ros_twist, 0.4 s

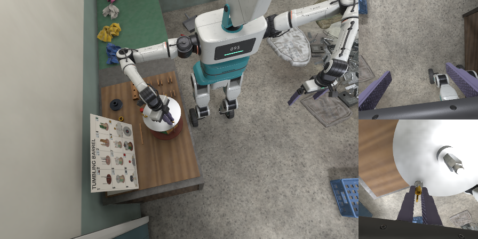R 364 -402 224, 14 23 -96, -85 52 0, 15. L 428 311 241, 0 0 -100, 0 -100 0, 128. Base. Camera 785 -353 1163, -41 0 -91, 21 97 -10

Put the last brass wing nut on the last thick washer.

right_twist: {linear: {x: 0.000, y: 0.000, z: -0.025}, angular: {x: 0.00, y: 0.00, z: 0.00}}
right_gripper: {position: 0.000}
left_twist: {linear: {x: 0.000, y: 0.000, z: 0.000}, angular: {x: 0.00, y: 0.00, z: 0.00}}
left_gripper: {position: 0.128}
cmd_vel: {linear: {x: 0.000, y: 0.000}, angular: {z: 0.000}}
